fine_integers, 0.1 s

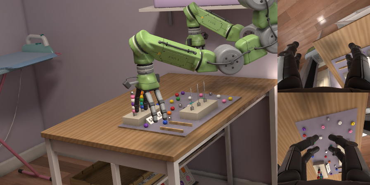R 519 -213 178, 0 0 -100, -97 25 0, 25, tips 18 -20 147, 18 20 147, -18 20 146, -18 -21 147. L 408 435 158, 0 0 -100, 84 -54 0, 126, tips 18 74 147, 18 -74 147, -18 -74 147, -18 74 147. Base. Camera -433 1773 676, 53 -80 -27, -85 -52 -11
51941,-21278,17797,19230,-24790,15,2455,1844,-2030,14687,1842,2025,14661,-1842,2044,14632,-1842,-2065,14652,40801,43491,15752,27546,15055,-79,12610,1842,7400,14658,1842,-7407,14654,-1842,-7407,14654,-1842,7407,14654,0,0,0

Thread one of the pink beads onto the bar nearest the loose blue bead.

51926,-21212,16748,19331,-24698,16,2459,1844,-2036,14686,1842,2028,14656,-1842,2060,14629,-1842,-2041,14641,40828,43482,15735,27536,15049,-69,12610,1842,7401,14657,1842,-7409,14653,-1842,-7409,14653,-1842,7408,14653,-6,5,0
